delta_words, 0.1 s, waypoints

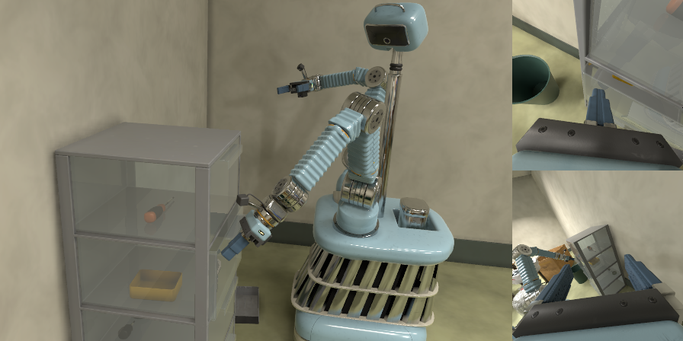R 153 230 1987, -63 7 -77, -75 19 63, 94. L -50 550 1062, -68 72 -13, -18 1 98, 0. Camera 1175, 1 29 96, 100 -4 0

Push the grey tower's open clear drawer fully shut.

R right 0 L left 7 away 1 tipaway 0
